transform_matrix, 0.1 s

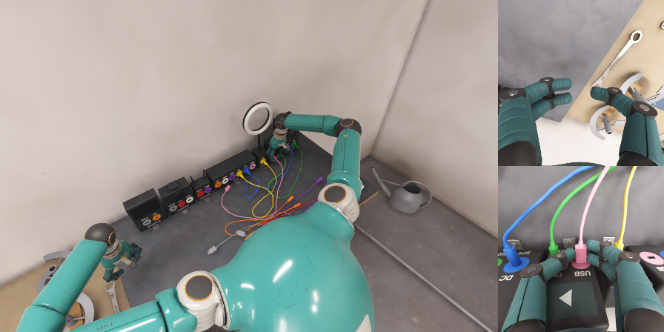R 570 -389 55, 12 7 -99, -5 100 6, 15, tips 0 -16 144, 12 16 147, -12 15 146. L 378 396 146, 11 6 -99, -42 91 1, 24, tips 0 21 130, 12 -20 131, -12 -20 131. Base. Camera -185 217 994, 60 -35 -72, -56 -83 -6
right matrix: -0.992 -0.050 0.118 0.570 -0.042 0.997 0.070 -0.389 -0.121 0.065 -0.991 0.055; gripper: 0.015; thumb: 0.000 -0.016 0.144; index: 0.012 0.016 0.147; middle: -0.012 0.015 0.146
left matrix: -0.903 -0.416 0.107 0.378 -0.412 0.910 0.057 0.396 -0.122 0.008 -0.993 0.146; gripper: 0.024; thumb: 0.000 0.021 0.130; index: 0.012 -0.020 0.131; middle: -0.012 -0.020 0.131
base: 0.000 0.000 0.000

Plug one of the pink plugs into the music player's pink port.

right matrix: -0.992 -0.050 0.119 0.569 -0.042 0.997 0.070 -0.389 -0.122 0.064 -0.990 0.056; gripper: 0.018; thumb: 0.000 -0.018 0.144; index: 0.012 0.018 0.147; middle: -0.012 0.018 0.146
left matrix: -0.903 -0.415 0.107 0.378 -0.412 0.910 0.058 0.396 -0.122 0.008 -0.993 0.146; gripper: 0.025
base: 0.000 0.000 -0.001
